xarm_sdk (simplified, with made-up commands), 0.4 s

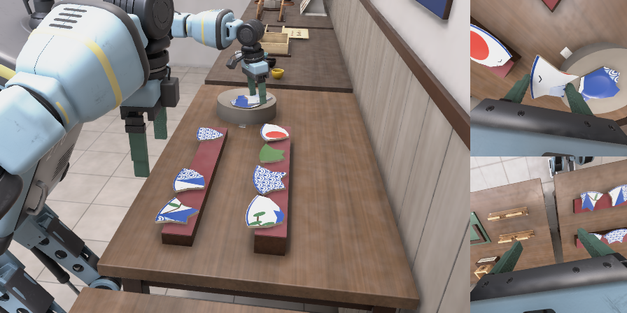R 376 -254 308, 0 0 -100, 0 100 0, 110. L 528 488 114, 15 0 -99, -43 90 -6, 70. Base. Camera 543 -831 625, -6 87 -49, 100 7 2
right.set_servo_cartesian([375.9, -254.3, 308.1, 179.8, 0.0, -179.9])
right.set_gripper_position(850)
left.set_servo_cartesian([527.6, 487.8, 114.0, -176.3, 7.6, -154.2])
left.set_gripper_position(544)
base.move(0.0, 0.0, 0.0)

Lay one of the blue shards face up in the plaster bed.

right.set_servo_cartesian([376.0, -254.0, 308.2, 180.0, 0.0, -180.0])
left.set_servo_cartesian([561.9, 560.9, 114.8, -170.4, 5.9, -121.5])
left.set_gripper_position(459)
